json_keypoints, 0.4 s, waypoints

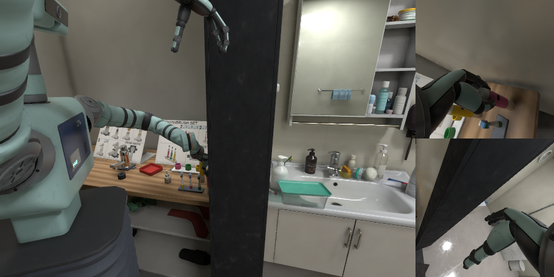R 380 -140 1459, 0 0 -100, 100 0 0, 81, tips 13 -10 103, 18 89 104, 3 90 105. L 501 234 964, 0 0 -100, -91 -41 0, 17, tips 13 -25 104, 20 -55 105, 5 -55 105. Base. Camera 269 -578 1406, 26 92 -30, 96 -28 -3
{"right": {"points": [380.5, -139.8, 1578.6, 329.7, -139.9, 1458.8, 430.3, -139.8, 1458.4], "thumb": [12.6, -10.3, 103.3], "index": [17.8, 89.0, 104.3], "middle": [3.4, 89.6, 105.3]}, "left": {"points": [500.9, 234.5, 1084.0, 484.3, 226.5, 964.0, 518.4, 241.9, 964.1], "thumb": [13.0, -25.4, 103.6], "index": [19.5, -55.4, 104.6], "middle": [4.9, -55.5, 104.6]}, "base": [0.0, 0.0, 0.000]}

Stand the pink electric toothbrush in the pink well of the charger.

{"right": {"points": [380.9, -139.6, 1578.6, 330.0, -139.7, 1458.8, 430.6, -139.6, 1458.3]}, "left": {"points": [500.9, 234.9, 1094.6, 490.8, 229.8, 974.6, 511.6, 239.2, 974.6], "thumb": [14.1, -38.3, 99.8], "index": [18.7, -48.9, 103.1], "middle": [5.4, -48.9, 102.8]}, "base": [0.0, 0.1, 0.000]}
